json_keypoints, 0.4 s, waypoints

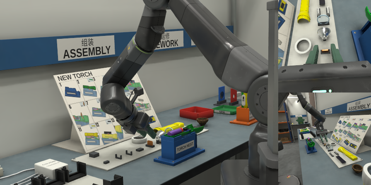R 505 351 854, 61 -43 -67, -58 -82 0, 32. Base. Camera -919 222 1240, 98 11 -16, 10 -99 -4
{"arm": {"points": [431.8, 402.1, 934.1, 519.6, 371.8, 853.8, 489.7, 329.3, 854.0]}, "base": [0.0, 0.0, 0.000]}

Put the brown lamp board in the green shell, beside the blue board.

{"arm": {"points": [436.2, 398.4, 914.5, 524.1, 368.5, 834.2, 494.4, 325.9, 834.3]}}
